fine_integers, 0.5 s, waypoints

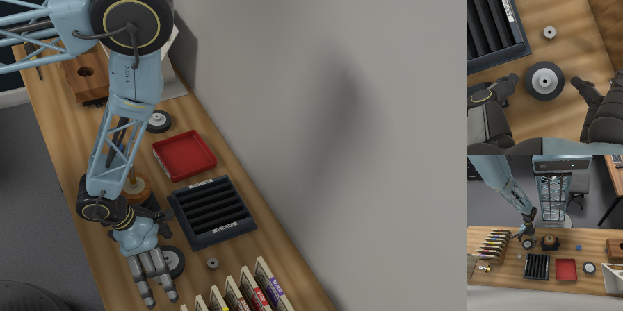R 539 -198 848, 46 -19 -86, -39 -92 -1, 103, tips 0 -64 176, 30 125 156, 0 62 178, -30 124 157. Camera 297 -812 1944, 37 57 -74, 89 -45 9
53911,-19757,84802,28841,-5839,7780,10326,0,-6431,17628,3034,12513,15643,0,6226,17824,-3035,12425,15717

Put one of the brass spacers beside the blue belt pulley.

53846,-19083,90489,28839,-5841,7786,8234,0,-5257,17625,3034,12532,15625,0,5031,17821,-3034,12391,15746
